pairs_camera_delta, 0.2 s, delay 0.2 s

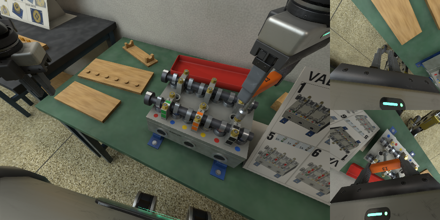R 178 -44 273, 0 59 80, -86 41 -31, 76. L -323 -51 398, 0 59 80, 98 -15 11, 20. Base. Head 14 53. Camera 461, 0 -60 -80

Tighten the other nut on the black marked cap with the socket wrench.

R: position x=+0 y=+5 z=+6 grip=-10 | L: position x=+0 y=+0 z=+0 | base forward=+0 left=+0 turn_left=+0.0
